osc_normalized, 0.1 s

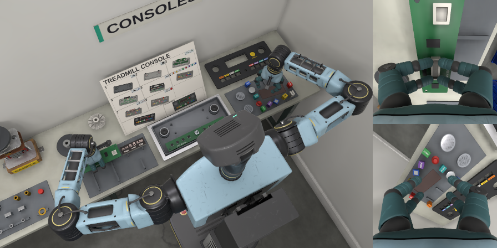R 373 -412 133, 0 -1 -100, 76 65 -1, 47, tips 19 -32 131, 19 32 131, -19 32 131, -19 -32 131. L 417 387 55, 0 -1 -100, -100 -1 0, 6, tips 19 12 107, 19 -10 107, -19 -10 107, -19 12 107. Base. Camera -118 229 1435, 34 -17 -92, -45 -89 0

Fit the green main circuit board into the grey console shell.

[0.000, 0.000, 0.000, 0.000, 0.000, 0.000, 0.14, 0.000, 0.000, 0.000, 0.000, 0.000, 0.000, 0.000, 0.000, 0.000, 0.000, 0.000, 0.000, 0.002, -0.169, 0.011, 0.000, 0.000, 0.000, 1.00, 0.000, 0.000, 0.000, 0.000, 0.000, 0.000, 0.000, 0.000, 0.000, 0.000, 0.000, 0.000, 0.000, 0.000, 0.000]
